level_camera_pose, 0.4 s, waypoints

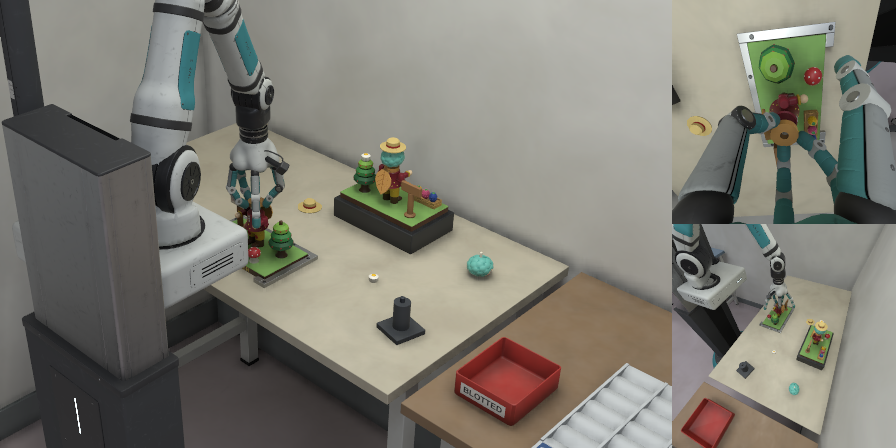R -156 1051 1858, 0 100 0, -97 0 23, 29, tips 0 -22 147, 89 -29 145, 14 19 146, -13 18 147, -89 -29 145. Base. Camera 1176, 1 51 86, 100 -2 0
R461763714500600500403500523029t500500500i500500500m500500500r500500500l500500500 B500500500

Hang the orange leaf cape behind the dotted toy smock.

R461764714500600500403500523015t500510495m494493496r505493496
